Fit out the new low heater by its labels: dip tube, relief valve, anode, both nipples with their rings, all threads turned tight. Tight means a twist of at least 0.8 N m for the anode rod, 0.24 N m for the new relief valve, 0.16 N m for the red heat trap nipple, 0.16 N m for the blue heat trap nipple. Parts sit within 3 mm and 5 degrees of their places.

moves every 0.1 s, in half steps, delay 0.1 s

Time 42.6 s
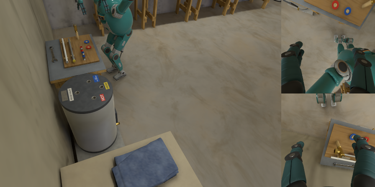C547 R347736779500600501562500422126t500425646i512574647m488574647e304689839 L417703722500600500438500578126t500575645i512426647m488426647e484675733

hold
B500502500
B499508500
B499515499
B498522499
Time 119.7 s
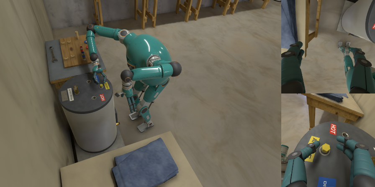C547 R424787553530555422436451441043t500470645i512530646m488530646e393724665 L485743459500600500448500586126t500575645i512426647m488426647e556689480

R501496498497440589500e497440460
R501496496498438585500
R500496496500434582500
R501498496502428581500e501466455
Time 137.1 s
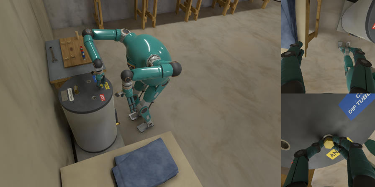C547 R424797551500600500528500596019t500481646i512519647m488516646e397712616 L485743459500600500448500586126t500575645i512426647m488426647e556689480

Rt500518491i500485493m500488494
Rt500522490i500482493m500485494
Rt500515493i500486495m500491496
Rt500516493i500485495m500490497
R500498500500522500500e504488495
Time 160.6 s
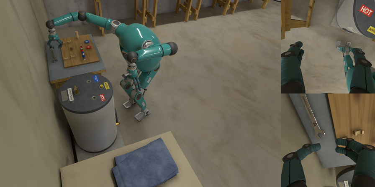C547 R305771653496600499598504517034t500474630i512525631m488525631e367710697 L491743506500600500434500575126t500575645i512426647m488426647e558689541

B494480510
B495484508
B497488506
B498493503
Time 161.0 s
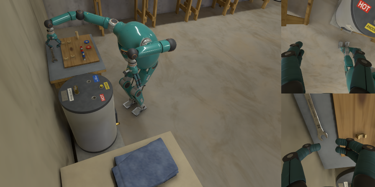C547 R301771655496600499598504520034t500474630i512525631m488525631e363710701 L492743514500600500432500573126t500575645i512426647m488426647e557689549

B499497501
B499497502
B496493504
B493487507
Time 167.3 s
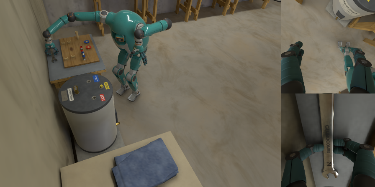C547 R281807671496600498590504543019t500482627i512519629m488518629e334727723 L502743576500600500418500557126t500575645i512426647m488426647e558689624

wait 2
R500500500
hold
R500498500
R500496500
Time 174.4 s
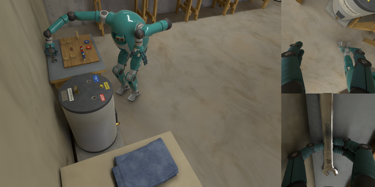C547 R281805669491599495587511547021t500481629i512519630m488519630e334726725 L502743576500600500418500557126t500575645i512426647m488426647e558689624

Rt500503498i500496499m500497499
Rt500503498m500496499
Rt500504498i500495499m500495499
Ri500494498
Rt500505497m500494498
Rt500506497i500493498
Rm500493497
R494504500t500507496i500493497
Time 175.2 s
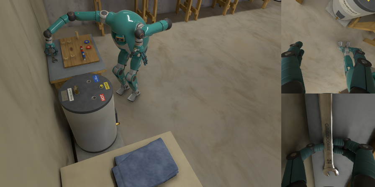C547 R281805669491599495588510547019t500482630i512518631m488518630e334726725 L502743576500600500418500557126t500575645i512426647m488426647e558689624

R494502500
R494500500t500508495i500492497m500492497
R494498500
R494496500t500509494i500491496m500491496
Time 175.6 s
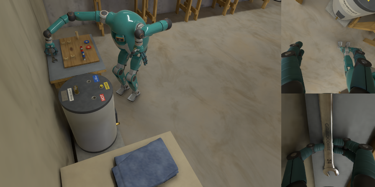C547 R281805669492600496587510548019t500482630i512518631m488518630e334726724 L502743576500600500418500557126t500575645i512426647m488426647e558689624

R494494500
R494492500t500510493i500490495m500490495
R494488500
R494482500i500489495m500489495
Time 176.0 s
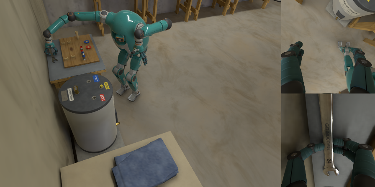C547 R281805669492600496587508548018t500483631i512518631m488518630e334726724 L502743576500600500418500557126t500575645i512426647m488426647e558689624

R494480498
R494480498t500511492i500488495m500488494
R494482498
R494486500t500512491i500488494m500487493
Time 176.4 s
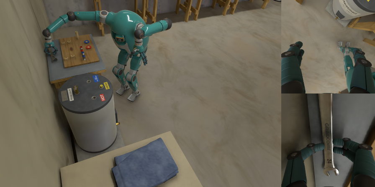C547 R281802669493600497588508548018t500483631i512518631m488518630e334725724 L502743576500600500418500557126t500575645i512426647m488426647e558689624

R494488500t500513490i500487493
Rm500486493
Rt500514490
R494492498i500486493m500486492
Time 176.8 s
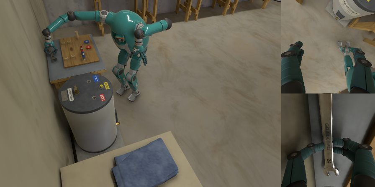C547 R281801669493600497588508548018t500483631i512518631m488518630e334725724 L502743576500600500418500557126t500575645i512426647m488426647e558689624

hold
hold
R494488498
R494478498i500487494
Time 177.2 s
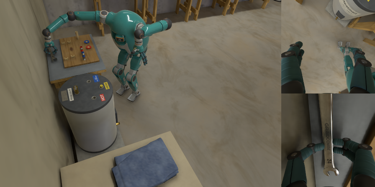C547 R281801669493600497588508548018t500483631i512518631m488518630e334725724 L502743576500600500418500557126t500575645i512426647m488426647e558689624

R494460498
R494442498
R494430498t500513490
R496422499e505464498 Le502500501
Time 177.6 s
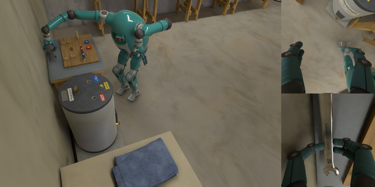C547 R281791669493600497588508548018t500483631i512518631m488518630e335721726 L502743576500600500418500557126t500575645i512426647m488426647e558689624

R496420499
R499422497
R514430491
R535440484
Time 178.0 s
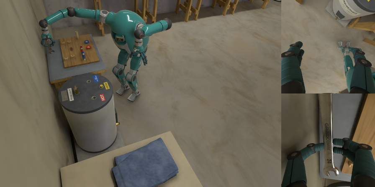C547 R283774668493600496588508547018t500482631i512517631m488517630e336714727 L502743576500600500418500557126t500575645i512426647m488426647e558689624

R563460476i500489494m500488493
R587478470498500499500e503474529
R598490466498498499500e504476523
R600496465498494499500e503482510
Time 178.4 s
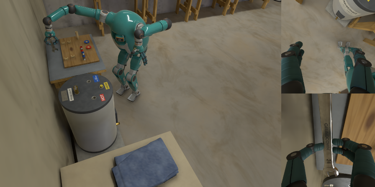C547 R299770662492600495587509548018t500481631i512517631m488517630e336708732 L502743576500600500418500557126t500575645i512426647m488426647e558689624

R598498464500490500500e504488501
R601498463500486500500e503492493
R601496463500484500500e504490489
R601496463498482499500e505488476
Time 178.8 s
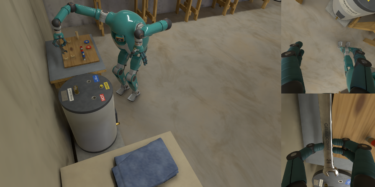C547 R324770653492600494581510557018t500481631i512517631m488517630e337706731 L502743576500600500418500557126t500575645i512426647m488426647e558689624

R601500463500482500500e507488471
R601498463500482500500e508490462
R601498463500484500500e509492461
R598498464498488499500e513488456
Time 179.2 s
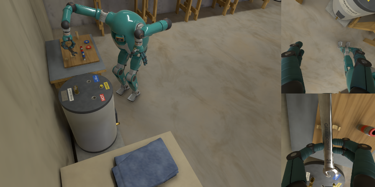C547 R346770645492599493574510567018t500481631i512517631m488517630e339703723 L502743576500600500418500557126t500575645i512426647m488426647e558689624

R598498464i500490495m500489494e517486453
R598498464e520490445
R593498466498498499500e521490446
R580498472e521492452
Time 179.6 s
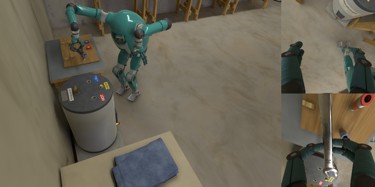C547 R364770638492599493572511568018t500481631i512517631m488517630e343701712 L502743575500600500418500557126t500575645i512426647m488426647e558689624

R555496481e515494467
R528498490e509496482
hold
R500500500
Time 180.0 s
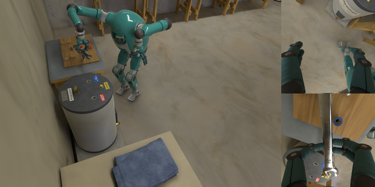C547 R372770635493599492572511568018t500481631i512517631m488517630e346700707 L502743576500600500418500557126t500575645i512426647m488426647e558689624

hold
hold
B501501500
B503505500
B507510500
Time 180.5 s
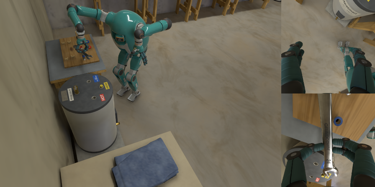C547 R372770634493599492572511568018t500481631i512517631m488517630e346700706 L502743575500600500418500557126t500575645i512426647m488426647e559689623

B511516500
B515521500
B517525500
B520529501
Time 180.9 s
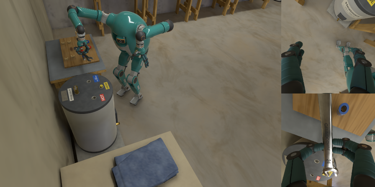C547 R376770624493599492572511568018t500481631i512517631m488517630e350700696 L506743565500600500418500557126t500575645i512426647m488426647e562689613

B522532501
B523534500
B524535500
B524535500
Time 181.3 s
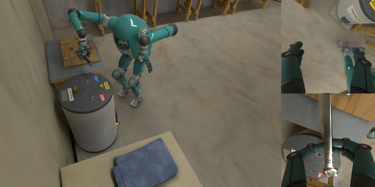C547 R383770607493599492572511569018t500481631i512517631m488517630e356700679 L513743548500600500418500557126t500575645i512426647m488426647e569689597

B524535500
B523534500
B522532501
B520529501
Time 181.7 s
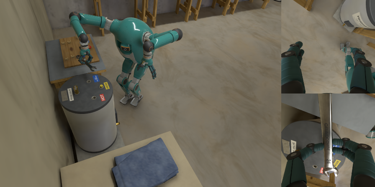C547 R390770588493599492572511569018t500481631i512517631m488517630e363700662 L520743529500600500418500557126t500575645i512426647m488426647e576689580

B518526500
B515522500
Rt500515489i500491496 B511516500
B508512500
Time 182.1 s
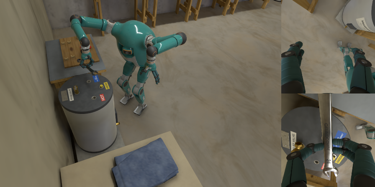C547 R394770578493599492572511569018t500482631i512517631m488517630e367700651 L524743519500600500418500557126t500575645i512426647m488426647e580689569

B505507500
hold
hold
hold
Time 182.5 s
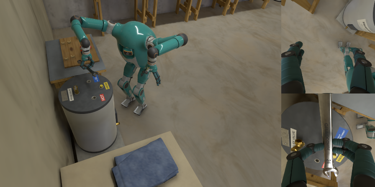C547 R394770577493599492572511569018t500482631i512517631m488517630e368700648 L524743518500600500418500557126t500575645i512426647m488426647e581689566

hold
hold
R497502501
R494508504
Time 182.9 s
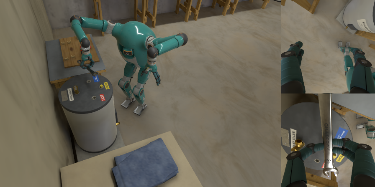C547 R394770577493599492572511569018t500482631i512517631m488517630e368700649 L524743518500600500418500557126t500575645i512426647m488426647e581689567

R496522505
R499538502
R501550498
R501556498
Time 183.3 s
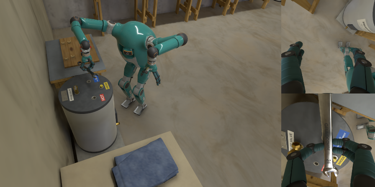C547 R394778577493599492572511569018t500482631i512517631m488517630e367704648 L524743518500600500418500557126t500575645i512426647m488426647e581689566

R500560500e497520490
R499560502
R500550500
R502544501
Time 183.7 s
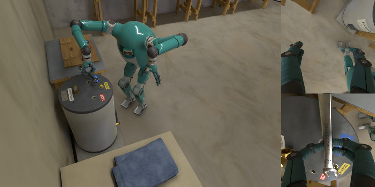C547 R394791577493599492572511569018t500482631i512517631m488517630e366709645 L524743518500600500418500557126t500575645i512426647m488426647e581689566

R500526500
R500510500t500514489
R500502500
hold
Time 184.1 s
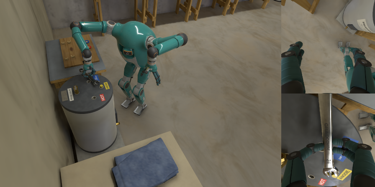C547 R394795577493599492572511569018t500482631i512517631m488517630e366711644 L524743518500600500418500557126t500575645i512426647m488426647e581689566

hold
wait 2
R504504501499502502500
R506508502499502504500
R506510502500502506500
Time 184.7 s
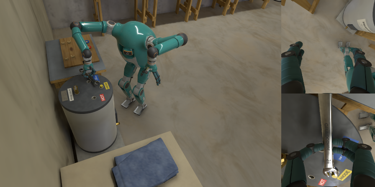C547 R394796577492599492572512568018t500482631i512517631m488517630e366712644 L524743518500600500418500557126t500575645i512426647m488426647e581689566

R506508502500500506500
R504504501
hold
R500500500
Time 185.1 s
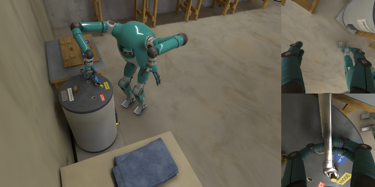C547 R395798578488599492572514568018t500482631i512517631m488517630e367712643 L524743518500600500418500557126t500575645i512426647m488426647e581689566

hold
hold
hold
R506498500502504501500
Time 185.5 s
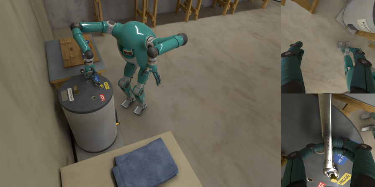C547 R395798578489599492572514568018t500482631i512517631m488517630e367712643 L524743518500600500418500557126t500575645i512426647m488426647e581689566

R511498500503506499500
R512498498
R508498497
R506498496
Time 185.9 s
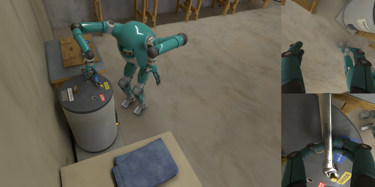C547 R397798577489599493574513566018t500482631i512517631m488517630e367712641 L524743518500600500418500557126t500575645i512426647m488426647e581689566

R505498498
R505498498
R505498498
R505498498
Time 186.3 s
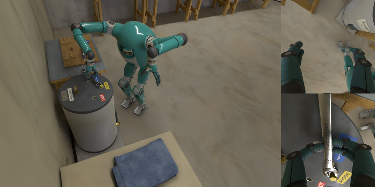C547 R398798577489599493574513566018t500482631i512517631m488517630e368712640 L524743518500600500418500557126t500575645i512426647m488426647e581689566

R503498497
R503498497
R505498498
R506498496
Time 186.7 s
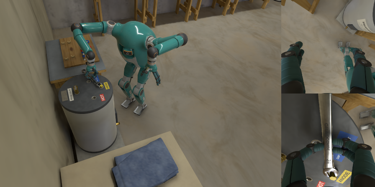C547 R399798576489599493574513566018t500482631i512517631m488517630e368712639 L524743518500600500418500557126t500575645i512426647m488426647e581689566

R506498496
R509498495
R510498496
R510498496
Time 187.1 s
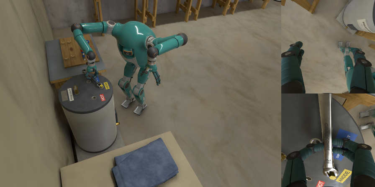C547 R400798575489599493574513566018t500481631i512517631m488517630e369713638 L524743518500600500418500557126t500575645i512426647m488426647e581689566

R511498494
Re506494491
R509496495
R509498495
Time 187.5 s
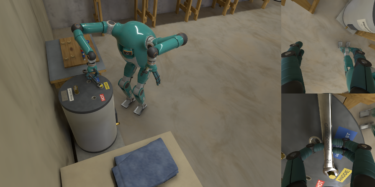C547 R401798574489599493574513566018t500481631i512517631m488517630e370712637 L524743518500600500418500557126t500575645i512426647m488426647e581689567

hold
hold
hold
hold
R502498501
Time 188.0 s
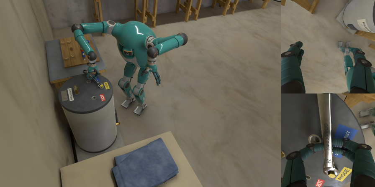C547 R402798574489599493574513566018t500481631i512517631m488517630e370712636 L524743518500600500418500557126t500575645i512426647m488426647e581689567

hold
R503498503500502500500
R506498507500506500500
R513498511500514500500
R519498516500522500500
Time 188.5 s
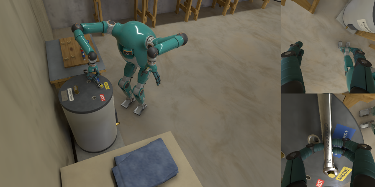C547 R403798575488599494577513562018t500481631i512517631m488517630e371712636 L524743518500600500418500557126t500575645i512426647m488426647e581689567

R525498519500530500500
R530500521500534500500t500515488i500492497
R533500520498536499500
R534498518498534499500e514490486
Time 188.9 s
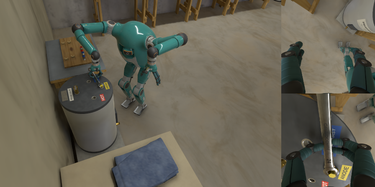C547 R409798579487599496591514540018t500480631i512516631m488517630e372711634 L524743518500600500418500557126t500575645i512426647m488426647e581689567

R533498515500532500500
R533500515501528498500
R526498510501520498500
R522498511501510498500t500517489i500493495m500491496
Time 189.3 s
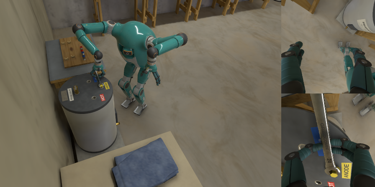C547 R412798580486599498596514524015t500478632i512512630m488508625e374710632 L524743517500600500418500557126t500575645i512426647m488426647e581689566

Rt500517490i500494496m500499501
R519498512503502499500t500516490i500496496m500502502
R519502512t500515490i500501500m500503502
Rt500514491i500503502m500503502
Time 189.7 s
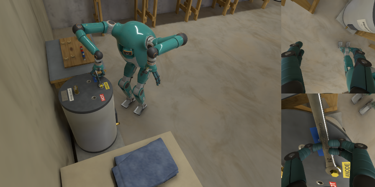C547 R413798580486599499596514523015t500476633i512508626m488509626e374710631 L524743517500600500418500557126t500575645i512426647m488426647e581689567

Rt500513492i500504502m500503502
R515500510m500503501
R510500508501496498500i500502501
R503500508501492498500t500516491i500499500m500500499
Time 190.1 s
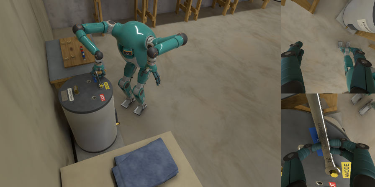C547 R413798580486599499596514525019t500475633i512511628m488512628e374710632 L524743517500600500418500557126t500575645i512426647m488426647e581689567

Rt500521487i500495497m500495497
Rt500519488i500495497
Rt500517489i500497498m500497499
Rt500514491i500501501m500501501
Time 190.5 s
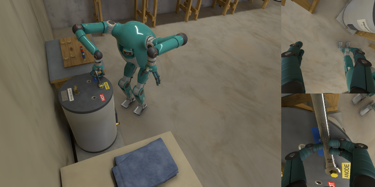C547 R412798580486599498595514527011t500479632i512507626m488508626e374710632 L524743517500600500418500557126t500575645i512426647m488426647e581689567

R512500507503498499500t500512492i500503502m500503502
R509500506503494499500t500510493i500504502m500504502
R505500504500492500500t500510494i500504502
R499500502500490500500t500509494m500503501
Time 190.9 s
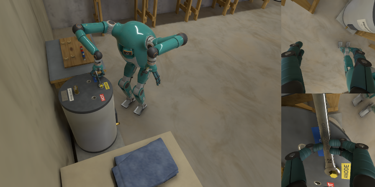C547 R412798580486599498594514531014t500480631i512511628m488511628e373711632 L524743518500600500418500557126t500575645i512426647m488426647e581689567

R496498500500488500500t500508495
R494498498500490500500t500508495
R493500497500494500500t500507497i500496499m500496499
R494502500500496500500t500506498i500495499m500495499
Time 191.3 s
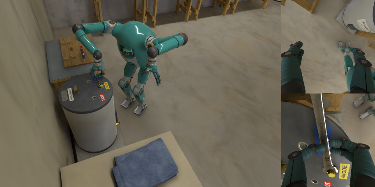C547 R411798580487599497592513537006t500488626i512512628m488512628e373711633 L524743518500600500418500557126t500575645i512426647m488426647e581689567

R495500502t500498503i500502502m500502502
R494500504500498500500i500503503m500502503
R493500506m500503503
R493500506500498500500
